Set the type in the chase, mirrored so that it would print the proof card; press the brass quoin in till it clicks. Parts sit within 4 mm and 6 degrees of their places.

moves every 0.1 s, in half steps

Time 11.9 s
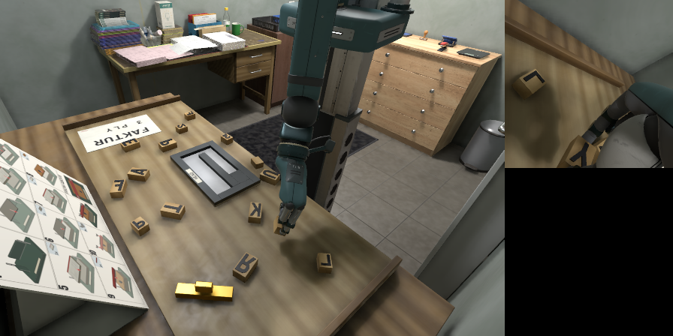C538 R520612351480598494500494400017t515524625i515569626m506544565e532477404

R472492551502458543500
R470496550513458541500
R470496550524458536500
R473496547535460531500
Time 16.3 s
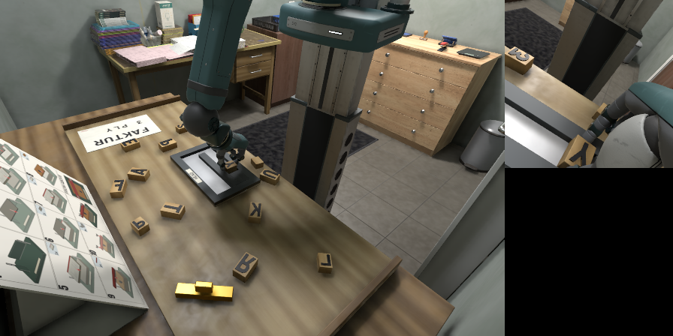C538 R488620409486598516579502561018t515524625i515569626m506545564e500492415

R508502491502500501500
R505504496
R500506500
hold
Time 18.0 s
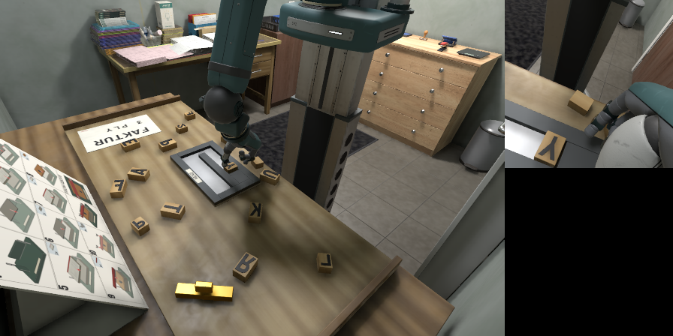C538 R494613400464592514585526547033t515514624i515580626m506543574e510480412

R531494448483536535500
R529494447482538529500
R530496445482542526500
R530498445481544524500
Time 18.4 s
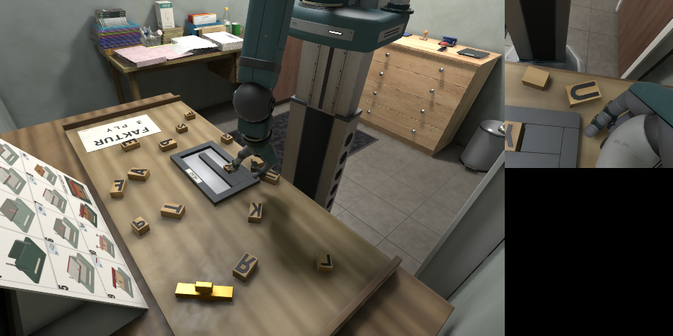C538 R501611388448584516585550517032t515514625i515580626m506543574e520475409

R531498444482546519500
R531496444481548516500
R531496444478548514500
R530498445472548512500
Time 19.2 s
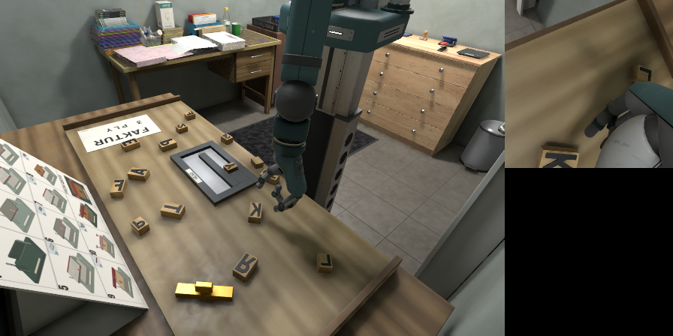C538 R514610365448583521560553440032t515514625i515580626m506543574e531471406

R531498465451536498500
R531498465448536494500
R530498463449534489500
R530500463451534483500
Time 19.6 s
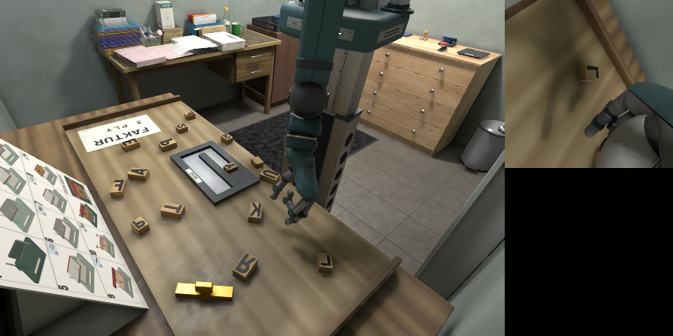C538 R521610356455589502541522412032t515514625i515580626m506543574e535471406

R535502459458536476500
R539504454467538467500
R540506445480538462500
R541510443492538458500
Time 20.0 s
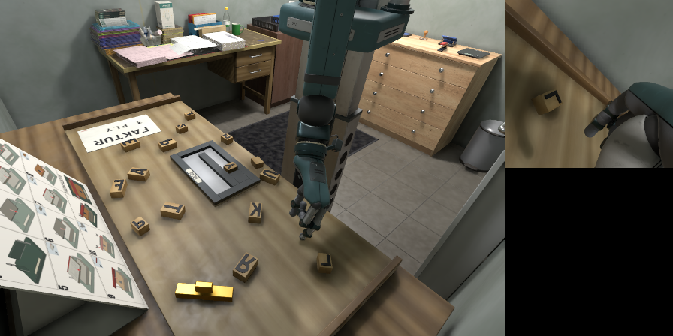C538 R529611345475596489515493401032t515514625i515580626m506543574e538476403

R540510445502538458500
R537510450510536461500
R530508460512530469500
R521506473509520480500
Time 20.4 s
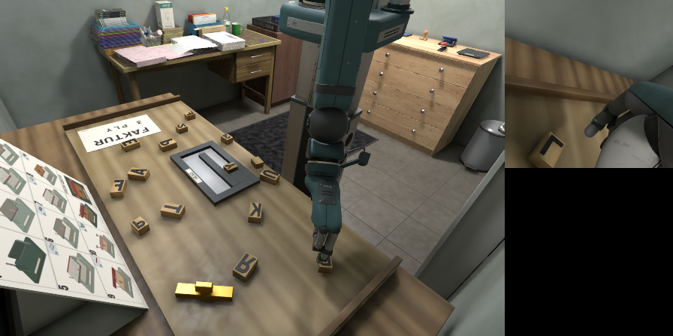C538 R538613335501600498487498401032t515514625i515580626m506543574e542481401

R512502486504510491500
hold
hold
hold
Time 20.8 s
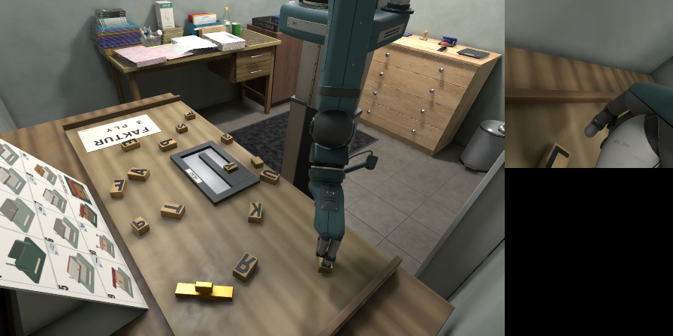C538 R540614333505600500483500401032t515514625i515580626m506543574e542482401

R504518501t500505500i500495500
R509538501499498502500
R510544500499496502500t500505500i500495500
R507538500t500504500i500494500
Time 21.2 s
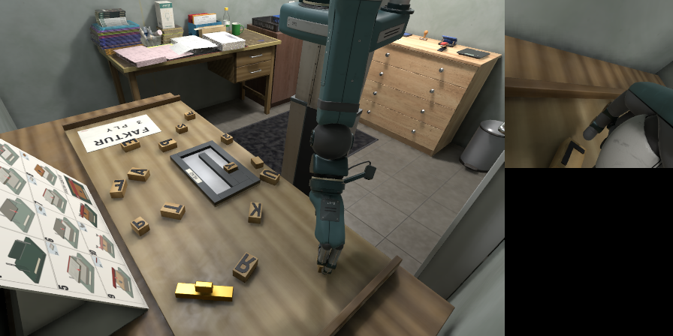C538 R541621333504600499485500401025t515519625i515575626m506543574e543487399

R503522502t500504500i500494500
Rt500504500i500494500
R500500500t500505500i500494500
Rt500505500i500494500
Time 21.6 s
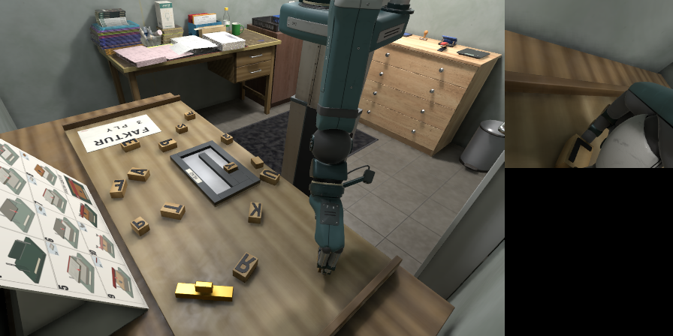C538 R542623333504600499485500401019t515522625i515569626m506543574e543490399

Rt500502499i500496499
Rt500506498i501493498m500500498
Rt500507498m500500497
Rt500509498i501493498m500500497
Rm500500497
R500496500t501508499m500500497
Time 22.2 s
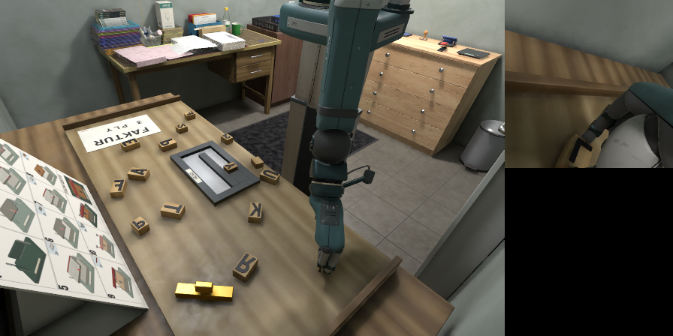C538 R542623333504600499485500401018t515523624i515568625m506543571e543490399

R500476500m500500497
R498454503499498502500
R490436515494492508500m500500497
R479432527490482518500
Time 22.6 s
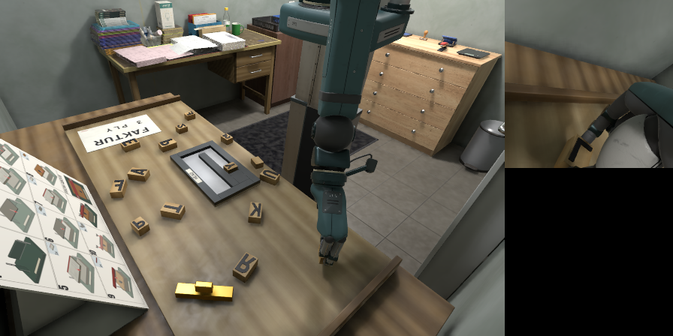C538 R541614335502600497488497401018t515523624i515568625m507543567e543482401

R469454542487474530500
R461478553484468538500m500501498
R456492557489464544500
R453496558500464546500
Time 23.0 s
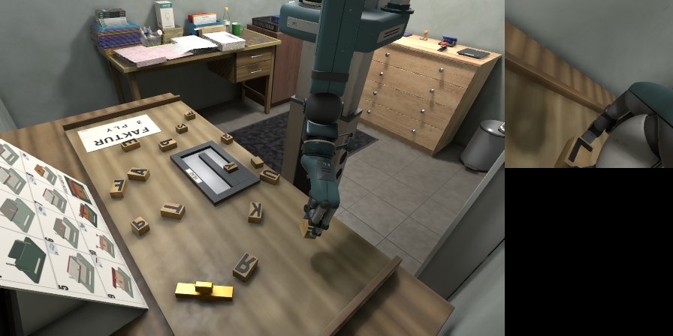C538 R533607343481597486508488401018t515523624i515568625m507544565e540474404

R456498557512466542500
R457498553524466536500
R460498548536466529500
R461498543545468523500
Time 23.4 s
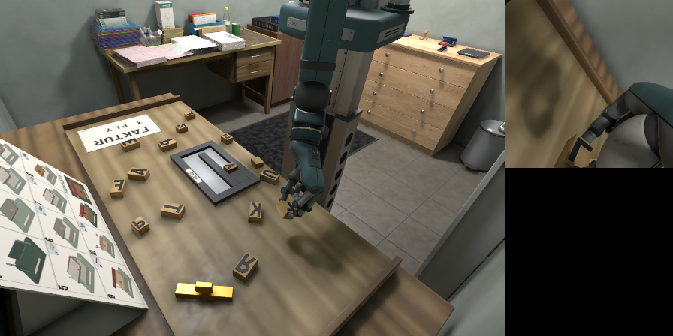C538 R522606356455589491539510408018t515523624i515568625m507544564e535469406

R463498540549468517500
R466498539550468512500
R466500539548466508500
R465500541545464504500
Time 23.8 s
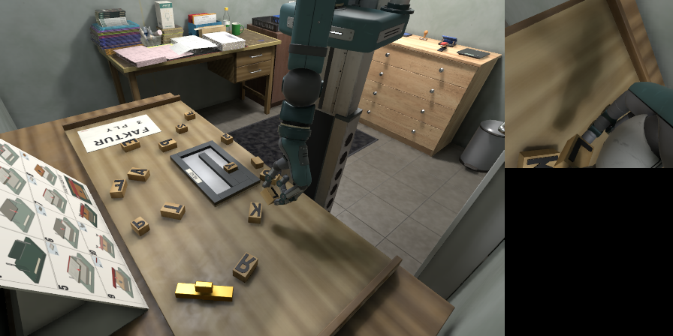C538 R514606365446584509557544430018t515523624i515568625m507544564e532466409

R464500546543462501500
R464500548540460498500
R462500552536458498500
R463502554531458494500
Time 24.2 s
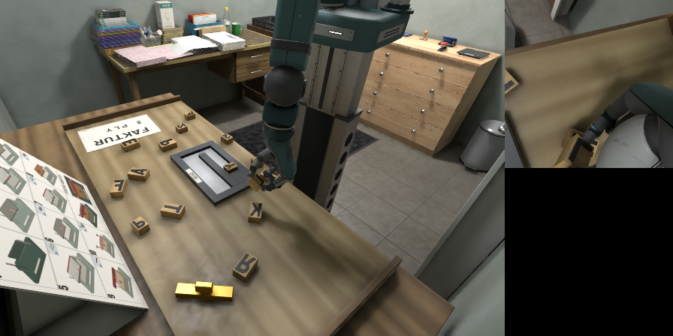C538 R507606376442580516573560466018t515523624i515568625m507544564e527467410

R462504559527456492500
R461504561522456489500
R461504561519456486500
R464504560517456485500
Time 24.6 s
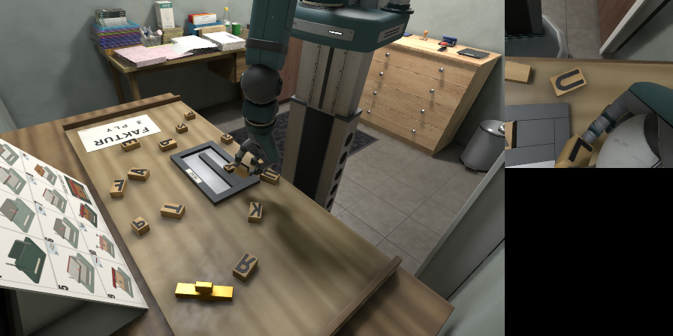C538 R499607387443581512582558498018t515523624i515568625m507544564e519468412

R466508559515458481500
R466510559515460479500
R465512558514462476500
R466514557511464474500
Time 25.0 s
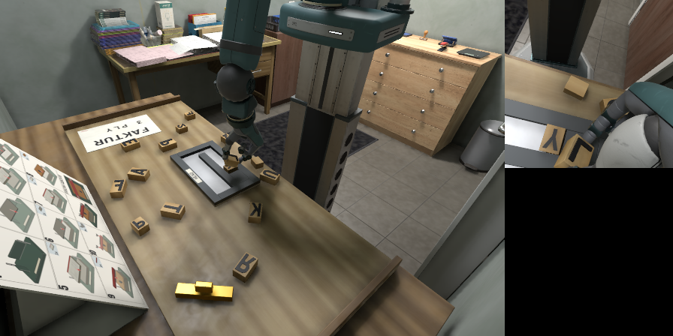C538 R490609402455589504585542533018t515523624i515568625m507544564e509470416

R469516556509466472500
R472516551506470473500
R478514539503476478500
R486508524500484486500
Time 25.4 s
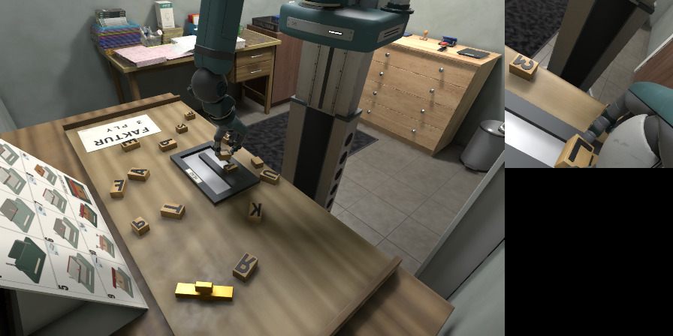C538 R485612412471596500582525552018t515523624i515568625m507544564e499475421

R497504512500494493500
R502502501501498498500
hold
hold
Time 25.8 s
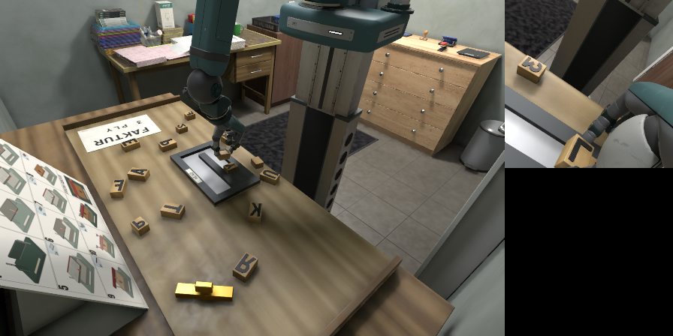C538 R484614415476597499580520556018t515523624i515568625m507544564e498476422

R500510500498496499500
R500522500498490496500
R500524500498492496500
R502518501
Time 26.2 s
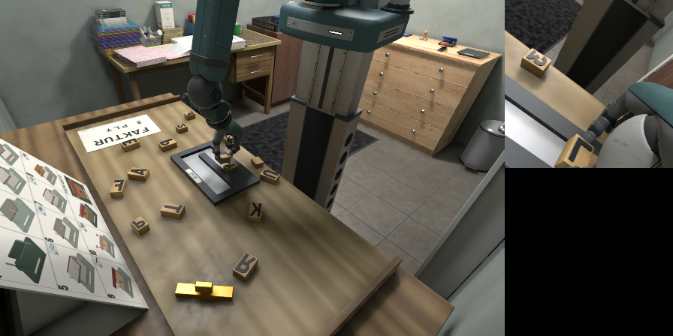C538 R484617415478598497578519560018t515523624i515568625m507544564e497479421

R503510502
R505504506
R505502503501500498500
R500502500505500496500
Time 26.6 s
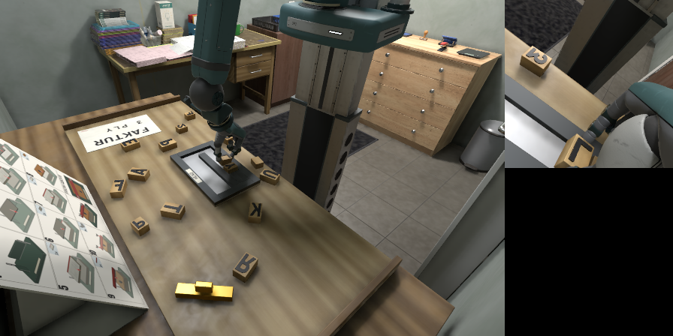C538 R485619415478598497578519560018t515523624i515568625m507544564e497480421

R498502496511500491500
R495504494516500487500
R493510493517500485500
R492514494515500489500
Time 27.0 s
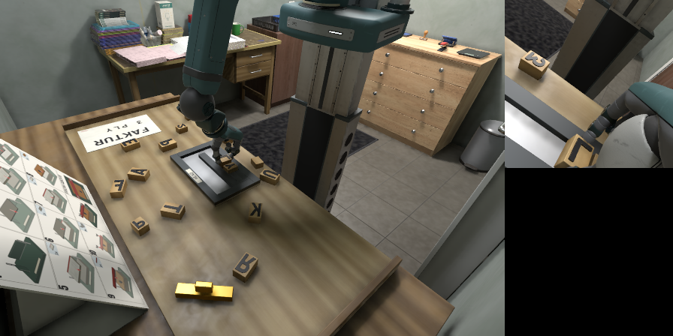C538 R484620414487599507579506561018t515523624i515567625m507544564e496487420

R494510498507500493500
R496506502
R497498501500500500500
R500496500
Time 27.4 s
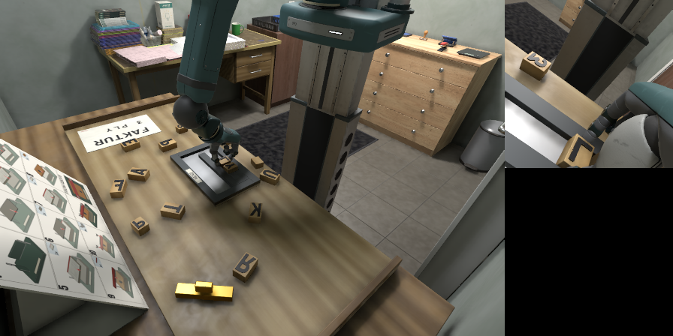C538 R483621415491599511579501561018t515523624i515568625m507544564e495491419

R505496493502500501500
R508498488503500502500
R508500488
R507502490502500501500
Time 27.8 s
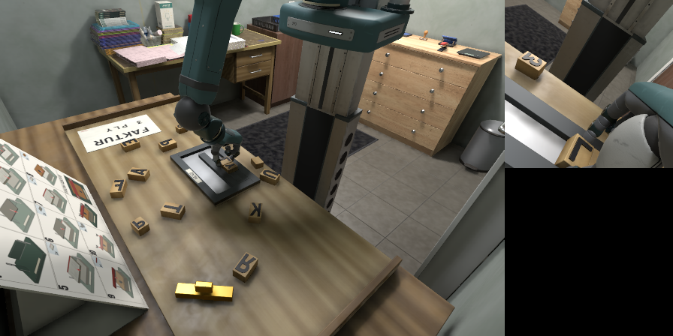C538 R485620413490599513579500561018t516523624i515568625m507544564e497491418

R503504495
R500504500
hold
hold
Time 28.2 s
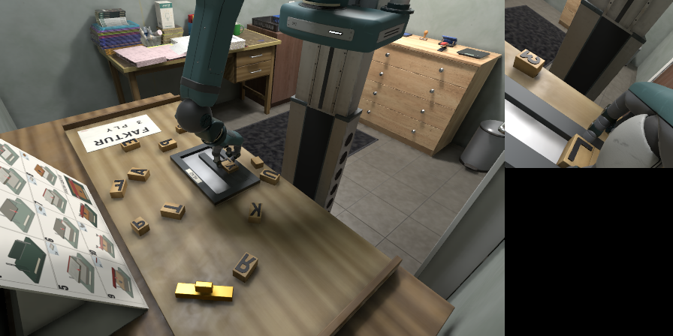C538 R485621412489599513579501561018t515523624i515568625m507544564e497492418

Rt500505499i500494499
R500500500t500502500i500498500
R500498500t500499500i500501500
Rt500497500i500503500
R500494500t500495500i500505500
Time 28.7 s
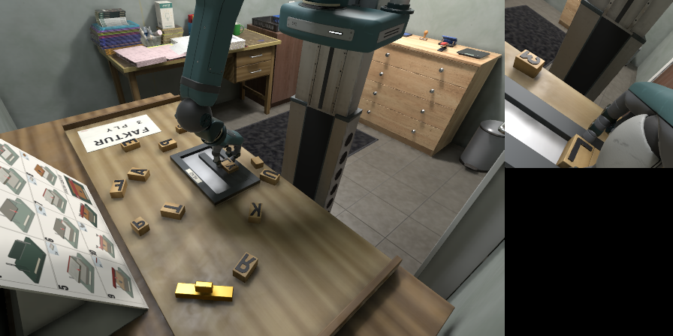C538 R485621412489599513579501561020t515522625i515570625m507544564e497492418

R498488499499502502500t500494500i500507500m500499504
R498476496498504506500t500497500i500505500m500500506
R496468492498510513500i500502500m500500506
R486474481495522525500m500500506
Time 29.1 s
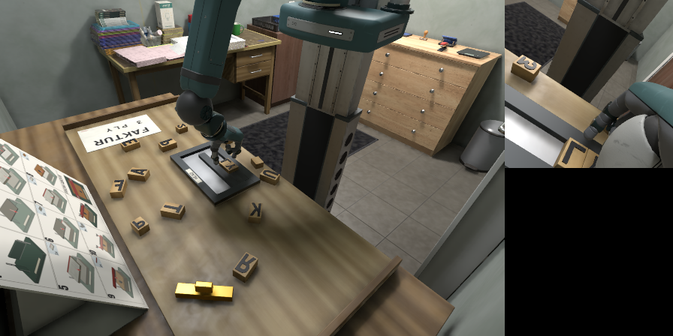C538 R484616411485598512581505558028t515517624i515576625m507544570e498486418

R480486469491534538500
R478494465489542541500
R474496463486546539500m500500501
R471496461485550536500
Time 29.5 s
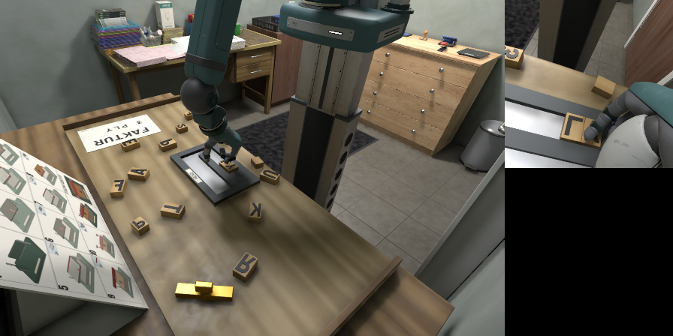C538 R479614404461591513589534531027t515517624i515576625m507544573e501480418

R469496460487552533500
R468496459488556528500m500500501
R466496455487558525500
R464496453488560521500
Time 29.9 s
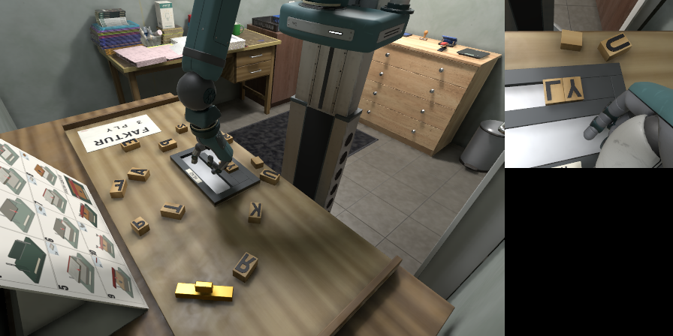C538 R472613395450583524584554490027t515517624i515576625m507543574e501479418

R463498455488562518500
R463498455486562517500
R465498456481560516500
R467498460476558517500
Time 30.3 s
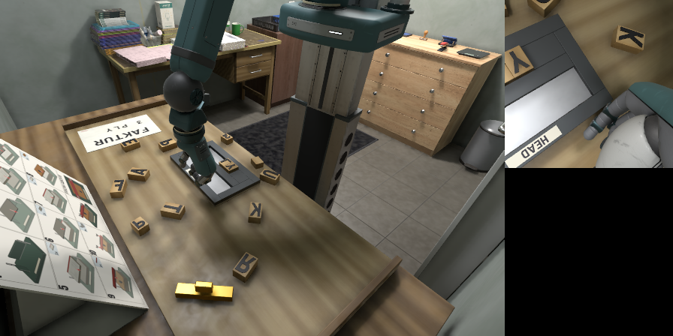C538 R464612385454580538562560449027t515517624i515576625m507543574e500481418

R469498464470556518500
R471498468464552521500
R473498469459548521500
R476498471455544520500
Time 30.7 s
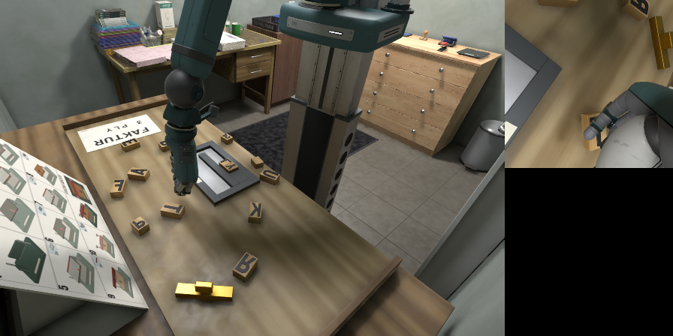C538 R457612378457583535527549417027t515517624i515576625m507543574e499479419

R476500474452542518500
R476500474451542515500
R473500472450542509500
R470502470453544502500
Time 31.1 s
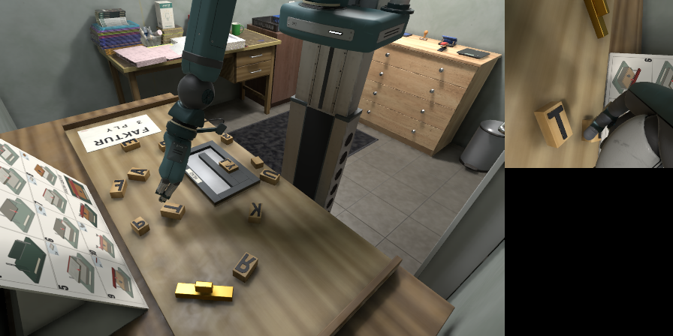C538 R452612372457588520497521402027t515517624i515576625m507543574e498480420

R466504465456546489500
R461506458463548480500
R458508459470550470500
R459510460479550464500
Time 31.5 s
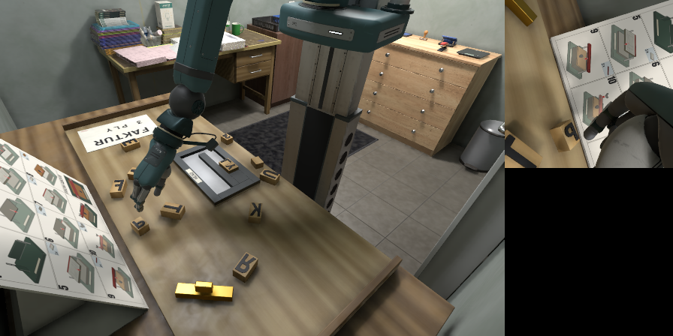C538 R444613362475597505458493410027t515517624i515576625m507543574e495487420

R461510461484546463500
R468506469492536470500
R479504481495524479500
R490502490498514489500
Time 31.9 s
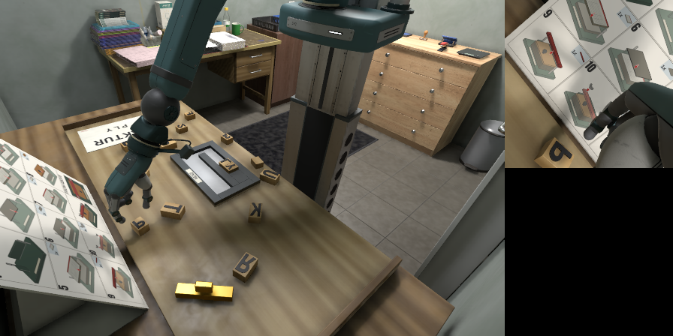C538 R438615356498600501434500425027t515517624i515576625m507543574e493495421

hold
hold
hold
R507518500499500502500t500505500i500495500
